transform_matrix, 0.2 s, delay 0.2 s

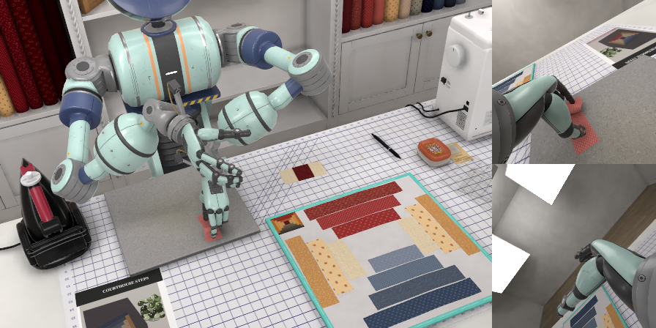R 664 18 395, 49 87 -11, 86 -50 -11, 96, tips 15 -12 123, 21 106 124, 4 106 125, -13 107 122. L 476 -29 29, 0 -17 -99, -100 2 0, 34, tips 15 -12 124, 15 -80 126, 7 -43 74, -10 -40 66. Camera 1525 -243 1106, -74 23 -64, 35 93 -7
right matrix: 0.155 0.859 0.487 0.664 0.040 -0.498 0.866 0.018 0.987 -0.115 -0.112 0.395; gripper: 0.096; thumb: 0.015 -0.012 0.123; index: 0.021 0.106 0.124; middle: 0.004 0.106 0.125; ring: -0.013 0.107 0.122
left matrix: -0.023 -1.000 0.000 0.476 -0.986 0.023 -0.166 -0.029 0.166 -0.004 -0.986 0.029; gripper: 0.034; thumb: 0.015 -0.012 0.124; index: 0.015 -0.080 0.126; middle: 0.007 -0.043 0.074; ring: -0.010 -0.040 0.066

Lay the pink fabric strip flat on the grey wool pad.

right matrix: 0.154 0.859 0.487 0.665 0.040 -0.498 0.866 0.018 0.987 -0.114 -0.111 0.395
left matrix: -0.023 -1.000 -0.003 0.469 -0.986 0.023 -0.165 -0.029 0.165 -0.001 -0.986 0.027; gripper: 0.049; thumb: 0.015 0.000 0.124; index: 0.015 -0.090 0.125; middle: 0.006 -0.043 0.074; ring: -0.010 -0.040 0.065
